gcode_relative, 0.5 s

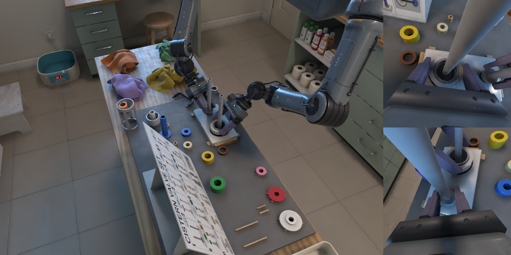R 370 -53 840, -29 67 -69, 92 40 0, 35. L 372 57 839, 73 -2 -68, -3 -100 0, 74. Base. Camera 741 789 1697, -22 -65 -73, -94 35 -2

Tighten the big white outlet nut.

T1 G91 G1 X1.3 Y0.2 Z-0.8 A-0.1 B-0.2 C-48.8 S26.2
T2 G91 G1 X-0.2 Y-1.8 Z-0.4 A-0.2 B0.4 C-48.7 S63.7
